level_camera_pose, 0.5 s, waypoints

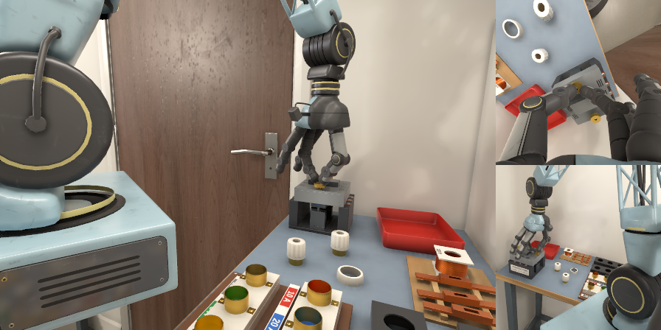R 165 127 616, -2 100 2, -55 -3 84, 4, tips 0 -15 173, 30 104 172, 0 12 176, -30 103 172. Camera 264, 0 17 99, 100 0 0
R541532404498600502445497584004t500500500i500500500m500500500r500500500

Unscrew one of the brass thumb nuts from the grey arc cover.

R541532404497600500401497513000t500508497i500491505m500482492r500492504
